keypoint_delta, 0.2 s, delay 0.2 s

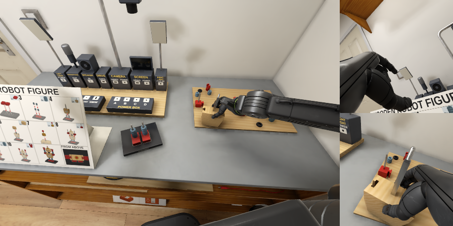R 191 436 396, -41 91 8, 20 0 98, 37, tips 14 14 105, 18 65 105, 3 64 105, -10 64 102, -23 63 92. L -440 176 242, 2 60 80, 26 77 -58, 36, tips 13 -6 104, 13 -73 105, 5 -37 62, -8 -34 55, -18 -33 50. Base. Head -12 48. Camera 1352, 0 74 67, 100 0 0

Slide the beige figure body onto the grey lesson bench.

R480501500518500479482500451t501542482i499475493m500487496r500494499l500499500 L500500500501504497499497502i500501500m500500500r500500499l500500500 B500500500
